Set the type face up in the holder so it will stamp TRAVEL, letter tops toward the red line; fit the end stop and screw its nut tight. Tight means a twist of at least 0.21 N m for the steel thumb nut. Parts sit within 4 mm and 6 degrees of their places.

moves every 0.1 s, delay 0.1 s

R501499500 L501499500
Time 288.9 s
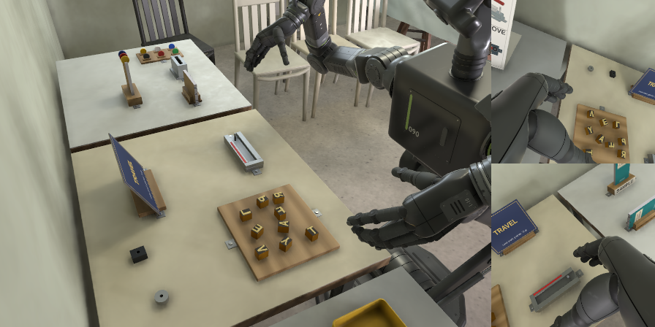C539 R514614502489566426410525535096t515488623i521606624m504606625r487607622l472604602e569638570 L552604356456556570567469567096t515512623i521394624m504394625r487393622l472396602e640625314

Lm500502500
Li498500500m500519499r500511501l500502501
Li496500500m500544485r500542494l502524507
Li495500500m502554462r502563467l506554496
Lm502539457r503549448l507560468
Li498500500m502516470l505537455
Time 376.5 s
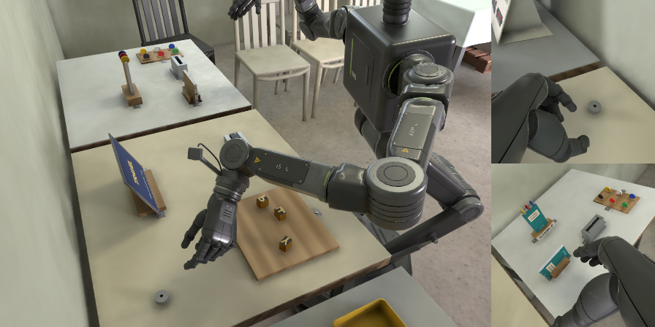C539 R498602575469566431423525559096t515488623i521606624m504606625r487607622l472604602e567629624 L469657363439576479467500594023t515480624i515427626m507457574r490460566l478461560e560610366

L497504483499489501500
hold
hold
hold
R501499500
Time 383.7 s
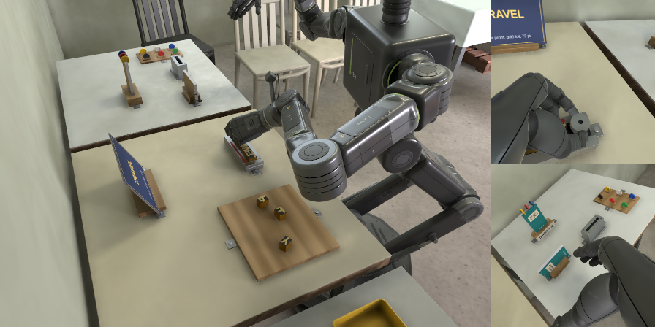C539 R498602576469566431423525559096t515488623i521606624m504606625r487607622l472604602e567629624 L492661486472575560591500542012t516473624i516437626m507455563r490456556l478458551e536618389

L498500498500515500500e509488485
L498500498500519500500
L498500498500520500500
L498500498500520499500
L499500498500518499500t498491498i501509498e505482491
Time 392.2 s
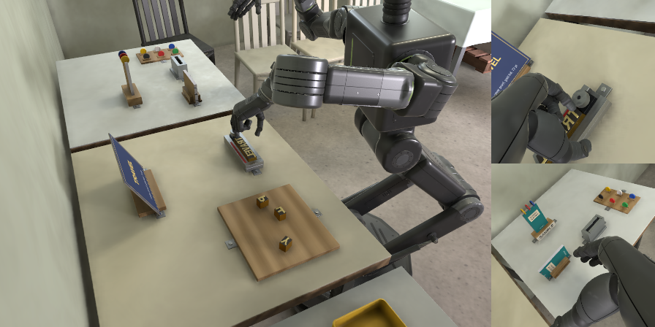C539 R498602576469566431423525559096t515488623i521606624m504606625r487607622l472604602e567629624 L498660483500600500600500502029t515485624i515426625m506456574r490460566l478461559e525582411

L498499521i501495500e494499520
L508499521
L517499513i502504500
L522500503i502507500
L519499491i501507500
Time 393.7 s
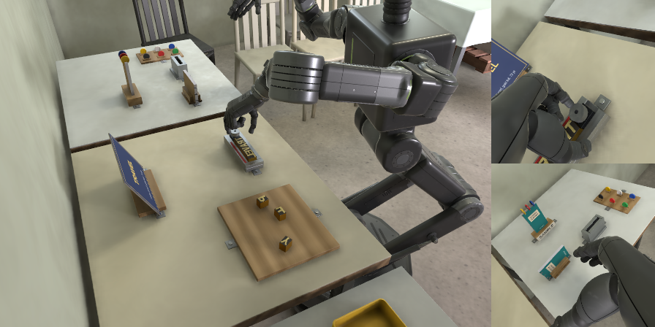C539 R498602576469566431423525559096t515488623i521606624m504606625r487607622l472604602e567629623 L497660490500600500600500502034t515485624i514415626m506456574r490460566l478461559e523582417

L522499503i502506500
L520499491i500506500
L514500483i499508500e504495490
L504500478i499507500
L494500479i498502500
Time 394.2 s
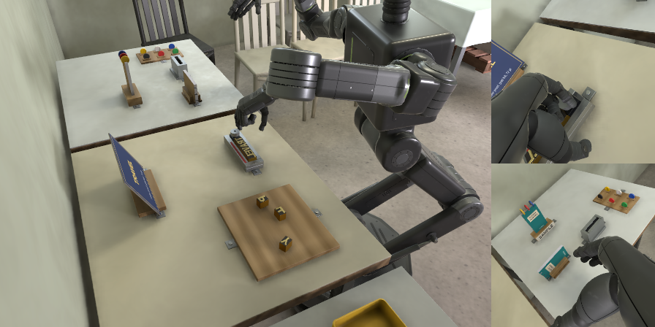C539 R498602576469566431423525559096t515488623i521606624m504606625r487607622l472604602e567628624 L504660488500600500600500501030t515485624i516423626m506456574r490460566l478461559e524581414

L485499488i499499500
L481499497
L483499507i500496500
L486499514i500493500
L486499514i501493500
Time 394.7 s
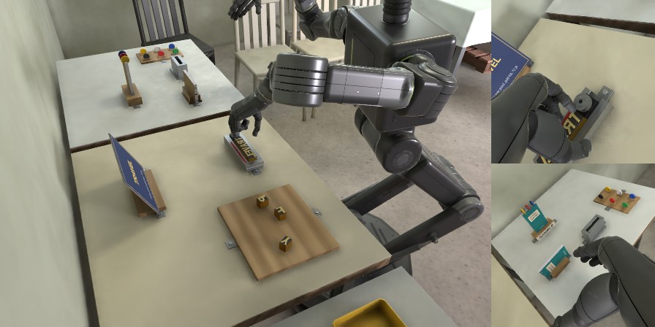C539 R498602575469566431423525559096t515488623i521606624m504606625r487607622l472604602e567629624 L496660485500600500600500502031t515485625i514421625m506456574r490460566l478461559e524582412

L486499508i501498500
L491494501i501500500e501495502
L497490498i500501500
L501492498i500502500
hold
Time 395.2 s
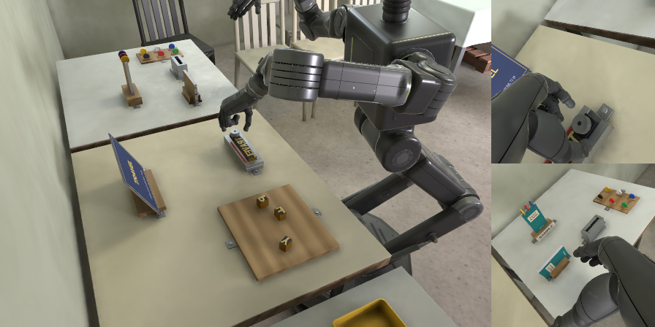C539 R498602576469566431423525559096t515488623i521606624m504606625r487607622l472604602e567628623 L492658487500600500600500501032t515485624i515420625m506456574r490460566l478461559e524580414

hold
hold
L500503500
L501507499
L507506499
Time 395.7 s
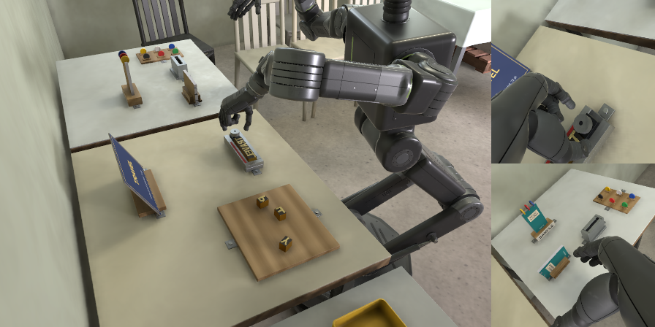C539 R498602576469566431423525559096t515488623i521606624m504606625r487607622l472604602e567628623 L492660487500600500600500501031t515485624i515421625m506456574r490460566l478461559e524581414

L514502500500500501500
L515499507
L514499513
L517499511
L521500504i501506500e499496509
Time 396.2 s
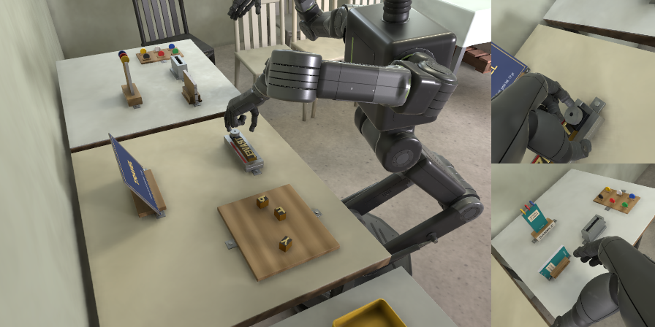C539 R498602576469566431423525559096t515488623i521606624m504606625r487607622l472604602e567628623 L497660491499600500600501501033t515485624i515417625m506456574r490460566l478461559e523582418

L520500492i501508500
L515501482i500509500
L507501472i499508500
L498500471i499501500
L484499481i499498500
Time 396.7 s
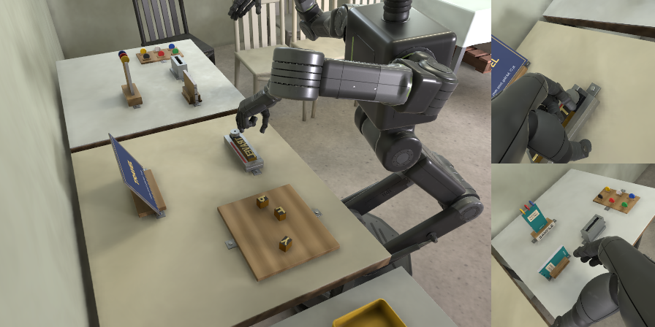C539 R498602576469566431423525559096t515488623i521606624m504606625r487607622l472604602e567628623 L504660484499600500600501501029t515485624i516425626m506456574r490460566l478461559e525581410

L473499495i499497500
L471500511e495500513
L477499522
L487494517i500499500
L496489506
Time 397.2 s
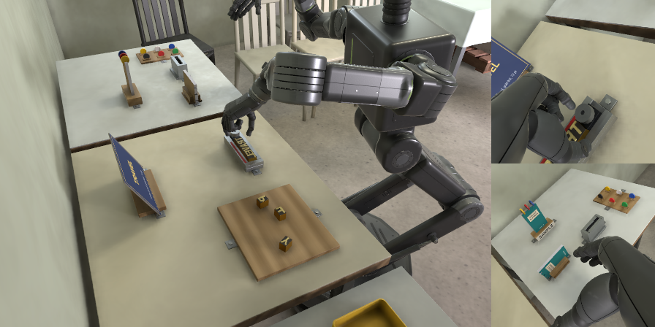C539 R498602576469566431423525559096t515488623i521606624m504606625r487607622l472604602e567629624 L492660487500600500600500501030t515485624i515422626m506456574r490460566l478461559e524581414

L501492499
L502496498
hold
hold
hold
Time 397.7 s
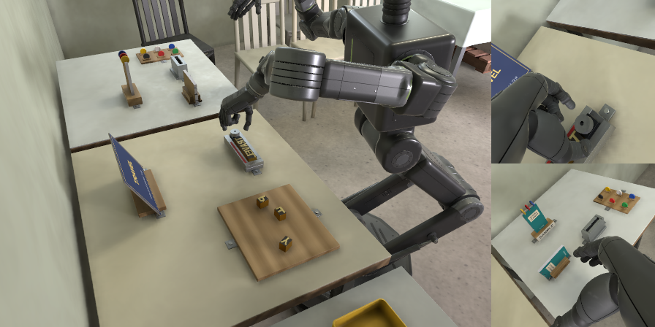C539 R498602576469566431423525559096t515488623i521606624m504606625r487607622l472604602e567628624 L492658487499600500600501501031t515485624i515422625m506456574r490460566l478461559e524580414

Lt500503500i501496500m500500504
Lt499511501i503487501m499498521
Lt500520500i505480500m499478541
Lt500522498i505482499m500445543
Lt500516498i506489499m501448527
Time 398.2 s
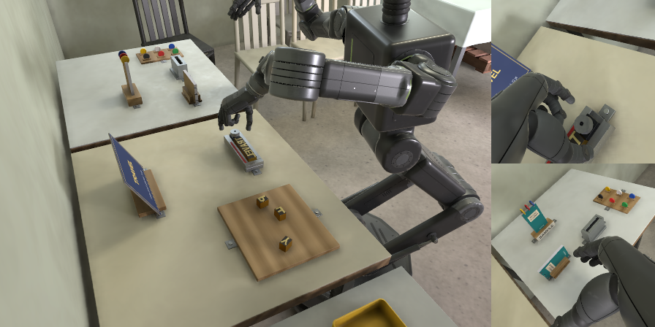C539 R498602576469566431423525559096t515488623i521606624m504606625r487607622l472604602e567628624 L492658487499600500600501501060t515500625i519405626m505445609r490460566l478461559e524580414

Li504493499m501465508
Li502496499m501484500
hold
hold
L501500499500500499500t500494502i500502501m500502500
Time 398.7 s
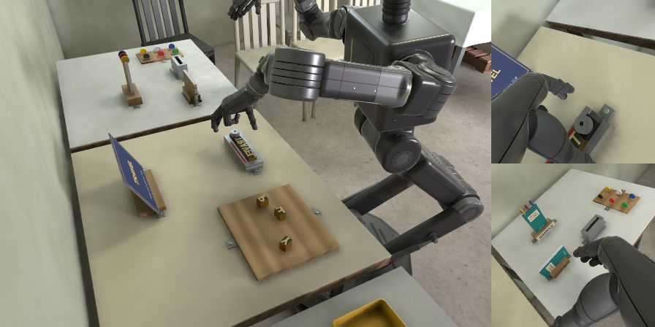C539 R498602576469566431423525559096t515488623i521606624m504606625r487607622l472604602e567628624 L492658487499600500600501501096t515512623i524394624m506395625r490460566l478461559e524580414

L501501499500498499500t500488501i500508501m500508500
L501501499500488500500t500485501i500511501m500512500
L501500499500477500500t500489500i500512500m500512500
L501499500500471500500t500490500i500511500m500512500e493502526
L500499500500470500500t500488500i500511500m500512500
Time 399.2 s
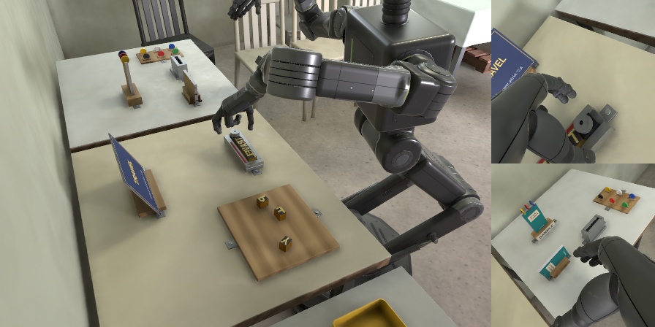C539 R498602576469566431423525559096t515488623i521606624m504606625r487607622l472604602e567628624 L492659487500600500597500523072t515496625i523409626m506408625r490460566l478461559e522581420

L501499499500470500500t500488500i500511500m500512500
L501499499500470500500t500490500i500511500m500512500e495506526
L501499499500469500500t500501500i500503500m500503500
L501499500499470500500t500497499i500502499m500502499r500500499e495515522
L501499499499470500500t500500499i500503500m500503500r499500500e494529516
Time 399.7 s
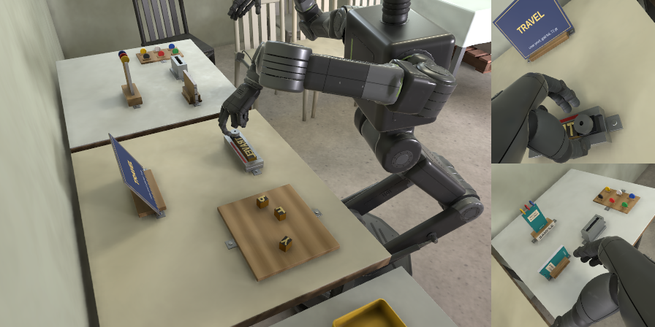C539 R498602576469566431423525559096t515488623i521606624m504606625r487607622l472604602e567628624 L492658487500600500566500575046t515484625i523422625m506423625r490460566l478461559e519586432

L500499499500470500500t500496500i500505500m500505500e494538513
L500500499500470500500t500497500i500504500r500500501
L501500499500470500500t500495500i500501500r501500500
L501499499500470500500t500499500i500501500e500504517
L501500499500471500500t500499500i500502500m500501500e501496517
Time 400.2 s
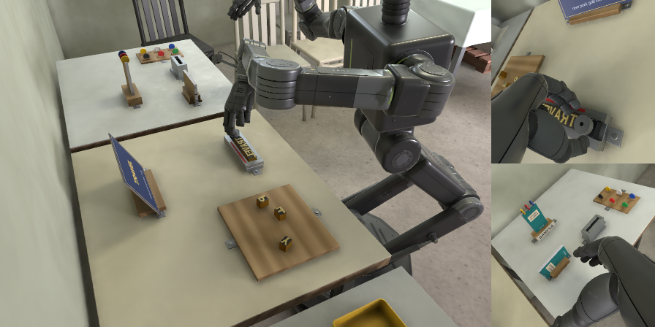C539 R498602576469566431423525559096t515488623i521606624m504606625r487607622l472604602e567628624 L492658487500600500523500597036t515479624i523427625m506428625r491460566l478461559e518598439

L501499499500472501500i500501500m500500501r499500500e501493516
L502499500500475500500m500499500e502488514
L503500501500482499500e507461524
L500498499500486500500m500500499e511450529
L498497498500488501500e510467520
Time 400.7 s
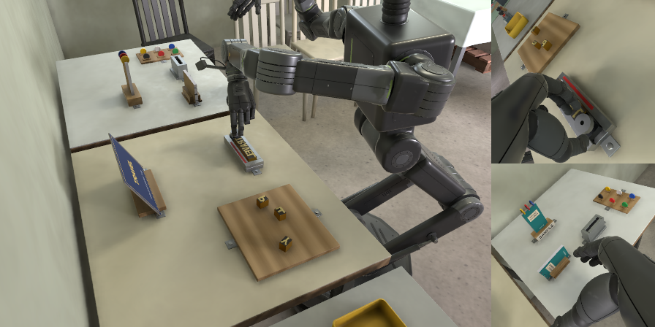C539 R498602576469566431423525559096t515488623i521606624m504606625r487607622l472604602e567628624 L492659487500600500478500597036t515478624i523428625m506427625r490460566l478461559e520584449

L500503498501493500500
L501507498e501500504
L501505498
L501501500500500500500
L501500500
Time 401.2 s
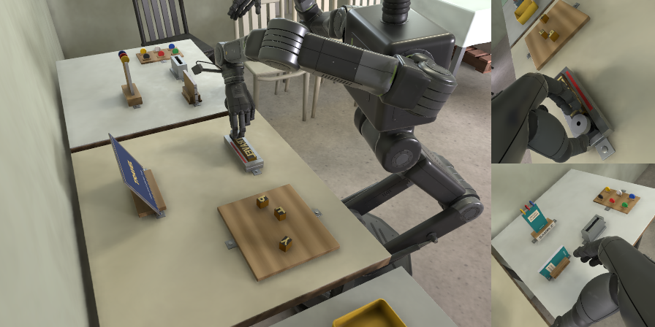C539 R498602576469566431423525559096t515488623i521606624m504606625r487607622l472604602e567628624 L492661487500600500471500596035t515478624i523428625m506428625r490460566l478461559e521582451

hold
hold
hold
L501499498
hold
hold
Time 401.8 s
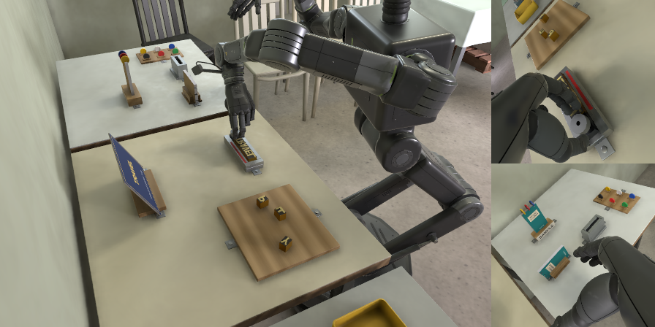C539 R498602576469566431423525559096t515488623i521606624m504606625r487607622l472604602e567628624 L492661487500600500471500596035t515478624i523428625m506428625r490460566l478461559e521582451

hold
Lt500496500i500505500m500504500
L501500499
Lt500496500i500505500m500504500
Lt500496500i500505500m500504500
Lt500501500i500505500m500504500
Li500505500m500504501
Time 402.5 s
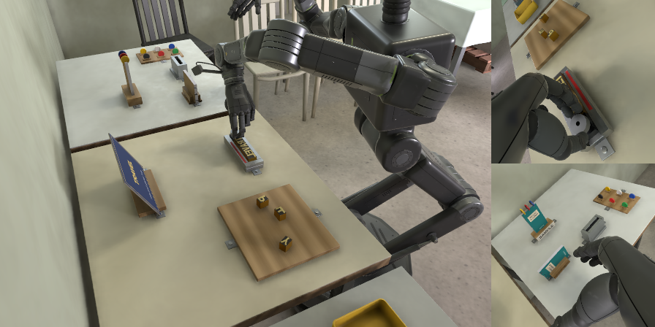C539 R498602576469566431423525559096t515488623i521606624m504606625r487607622l472604602e567628624 L492661487500600500471500596025t515474624i523435625m506434625r490460566l478461559e521582451

Lm500504501
Li500500499m500505500
L501500500500501500500m500506499
L501500500500507500500i500499500m500506500e499503498
L501499499500515500500t500494499i500503500m500502499e498504492
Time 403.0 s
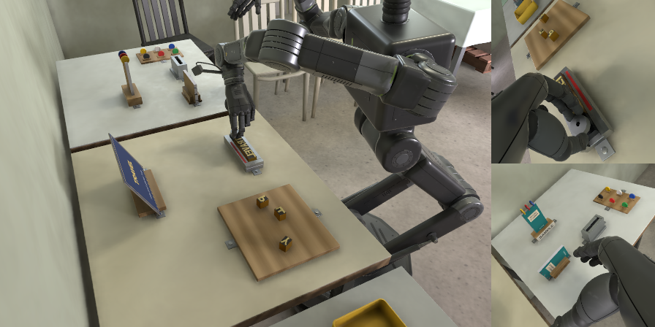C539 R498602576469566431423525559096t515488623i521606624m504606625r487607622l472604602e567628624 L492661487500600500475500597023t515476624i524436625m506440626r490460566l478461559e521582451

L501499499500527500500t501486497i499507499m500506497r500499498l501500498e496508485
L501499499500538500500t502478494i498512497m499509495r500500497e494515477
L501500499500545500500t501483496i498510497m499508496l501499497e493523468
L501500499501549500500t501482494i498511496m499509495r500500497e494529464
L501499499501551500500t501480493i498512495m500509495r500500497l501500498
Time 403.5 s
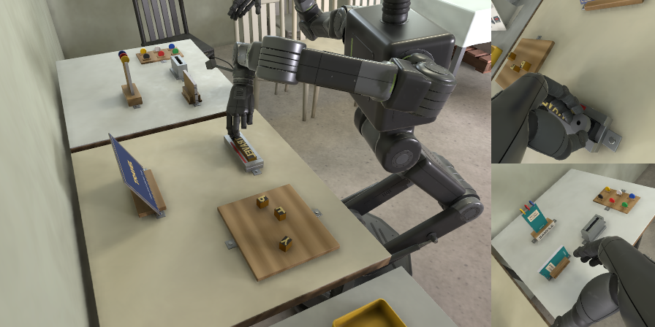C539 R498602576469566431423525559096t515488623i521606624m504606625r487607622l472604602e567628624 L492661487501600500533500595019t516473624i523437626m506441625r490460563l479460557e518591437

L501499500500550501500t501477492i498514495m500510495r500500497l500500498
L502499500500543501500r500500497l500500498
L502499500500534500500l500500498e504497474
L502499500500530500500r500499497l500499498
L502499500500529500500
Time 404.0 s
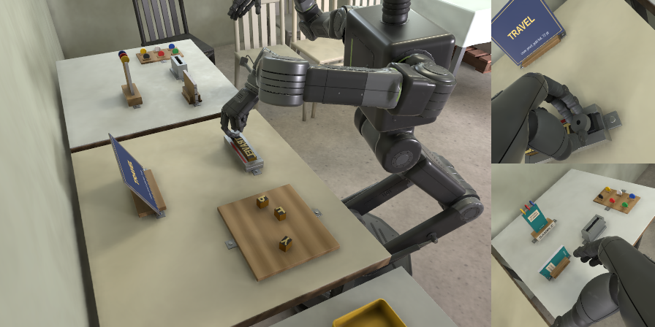C539 R498602576469566431423525559096t515488623i521606624m504606625r487607622l472604602e567628624 L492661487500600500589500546018t516472624i524437625m506441625r490460559l479460553e520589422

L502499500500528499500
L502499500500528499500t500479493r500499499l500499499
L502499500501524499500
L503499500501519500500e506495483
L503499500501517500500t498479493m500510496r500499499
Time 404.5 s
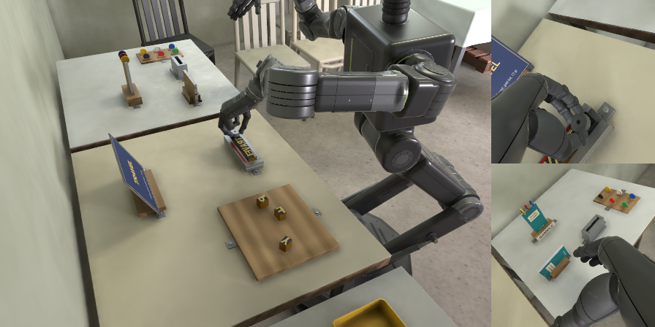C539 R498602576469566431423525559096t515488623i521606624m504606625r487607622l472604602e567629624 L491661487500600500600500497018t518472623i524436626m505441625r490458557l478458551e523588411

L503499500500517499500
L503499500500517499500
L503499500501516499500
L503499500501516499500t495480493i498516494r499499500
L503499500501517499500
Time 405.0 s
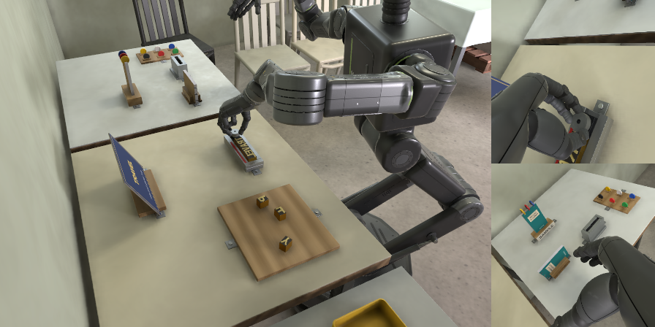C539 R498602576469566431423525559096t515488623i521606624m504606625r487607622l472604602e567629624 L491661487499600500596500471017t519471623i524436626m505442625r490458556l478458551e526588404

L503499500500517499500e505496490
L503499500500516499500
L503499500501512499500t493480493
L503499500501508499500
L504499500501506499500
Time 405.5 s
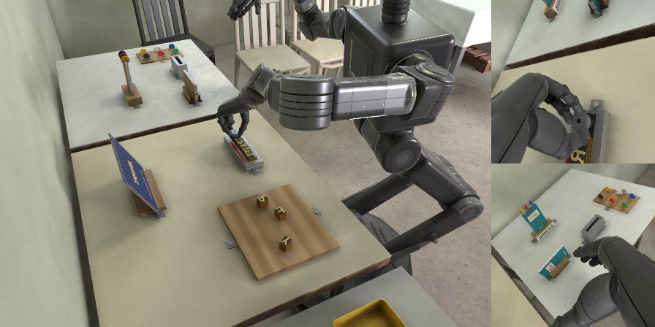C539 R498602576469566431423525559096t515488623i521606624m504606625r487607622l472604602e567629624 L491661487499600500586500448017t519471623i524436625m505442625r489457556l478458551e528587400

L504499500501506499500t491480493m501508496
L504499500501506499500
L503499500500506499500
L503499501500506499500t490480493i497517494
L504499501501506499500t495480493i497520494m501511496e501495500
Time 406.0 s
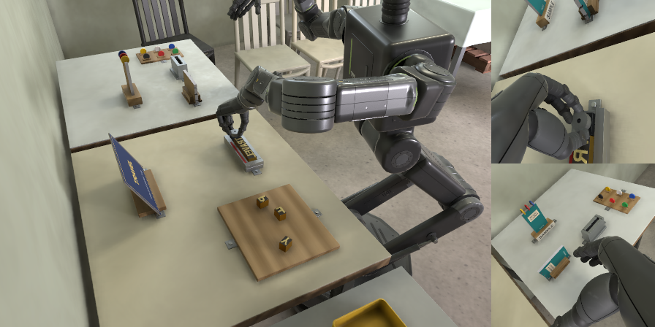C539 R498602576469566431423525559096t515488623i521606624m504606625r487607622l472604602e567629624 L491661486499600499580500440014t511468623i525436626m505442625r489457556l478458551e529587399

L505499501501506499500t503483495i496521493
L505499501500506498500
L507500501500506498500t510487496i496517494m499512494
L508500501501507498500i497518494
L508500501501510498500t510488497
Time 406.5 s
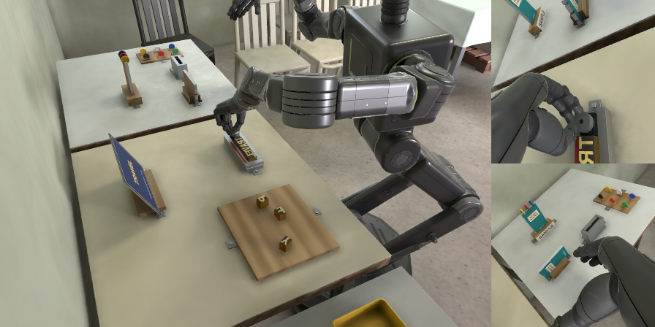C539 R498602576469566431423525559096t515488623i521606624m504606625r487607622l472604602e567629624 L490661486499600499573500432001t507457619i524437626m507445625r489457556l478458551e530585398

L508501501500514498500i497519494m499512493
L508501501500517498500t509488496i497521494m499513494
L508501502501517498500
L509502502501517498500t508486495i496522493m498512494
L510502502501516498500e499504500
